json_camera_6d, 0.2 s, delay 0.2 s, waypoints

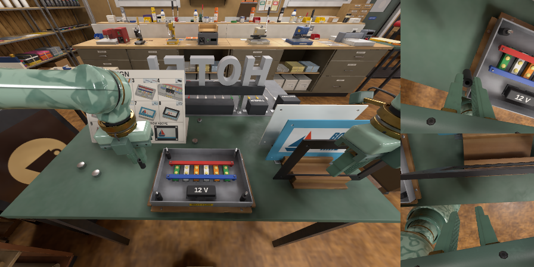R 318 81 302, 0 72 70, 99 -12 12, 26. L -176 73 386, 0 71 70, 99 -8 9, 15. Base. Head 0 44. Camera 450, 0 -72 -70
{"right": {"position": [0.318, 0.081, 0.302], "rotation": [-0.167, -0.687, 0.707, 0.986, -0.116, 0.120], "gripper": 0.026}, "left": {"position": [-0.176, 0.073, 0.386], "rotation": [-0.118, -0.696, 0.708, 0.993, -0.081, 0.087], "gripper": 0.015}, "base": [0.000, 0.000, 0.000], "head": [0.001, 0.768]}

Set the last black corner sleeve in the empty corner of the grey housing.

{"right": {"position": [0.318, 0.081, 0.301], "rotation": [-0.180, -0.686, 0.705, 0.984, -0.124, 0.130], "gripper": 0.026}, "left": {"position": [-0.073, 0.050, 0.410], "rotation": [0.187, -0.690, 0.699, 0.982, 0.127, -0.138], "gripper": 0.000}, "base": [0.000, 0.000, 0.000], "head": [0.001, 0.768]}
